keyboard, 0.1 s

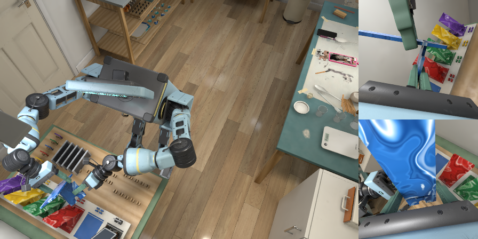R -513 1090 327, 53 82 -23, -80 39 -46, 81. L -459 1137 319, -80 38 -46, -3 74 67, 5. Base. Camera 1417, -1 86 51, 100 1 0

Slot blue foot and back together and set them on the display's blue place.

R> x10 L> a2 r1 w1 x5
